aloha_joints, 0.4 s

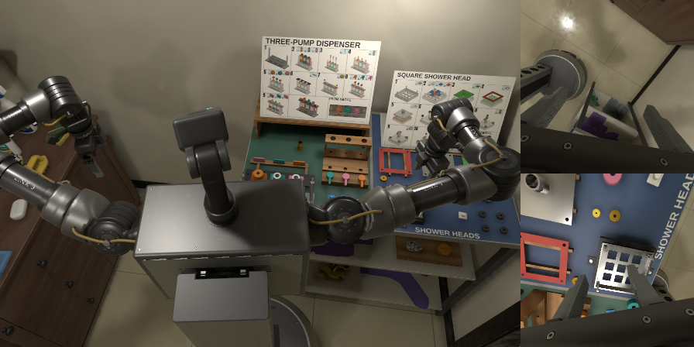R joints 121 80 -129 95 -81 5 -2, 388 -613 993, -1 1 -100, -97 -26 0, 56. L joints 149 60 -132 128 -84 27 -113, 380 420 1167, 0 0 -100, 99 16 0, 110. Torso joints 799. Base. Camera -353 -112 2057, 59 4 -81, -1 -100 -6
[2.599, 1.052, -2.305, 2.226, -1.463, 0.479, -1.965, 1.00, 2.106, 1.395, -2.253, 1.651, -1.415, 0.089, -0.034, 0.51, 0.799, 0.000, 0.000, 0.000]

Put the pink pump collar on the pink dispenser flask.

[2.598, 1.051, -2.305, 2.225, -1.463, 0.478, -1.966, 1.00, 1.953, 1.359, -2.290, 1.222, -1.273, 0.197, -0.459, 0.51, 0.799, 0.000, 0.000, 0.000]
